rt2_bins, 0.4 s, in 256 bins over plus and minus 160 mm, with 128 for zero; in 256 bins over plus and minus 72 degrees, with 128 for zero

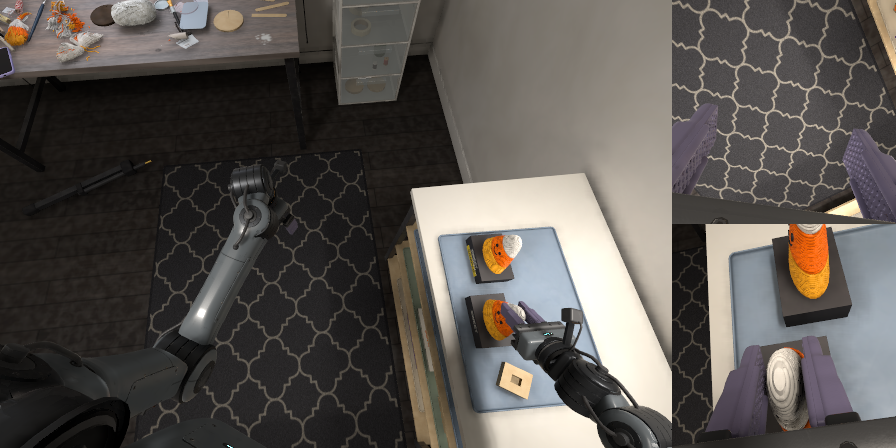R 457 -304 157, 59 35 -73, 50 -86 0, 29. L 433 302 119, 8 -4 -100, -16 -99 3, 94. Base. Camera 211 24 900, 33 16 -93, 43 -90 0

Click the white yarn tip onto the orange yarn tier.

0 127 128 129 128 128 128 64 128 128 128 128 128 128 0 128 128 128
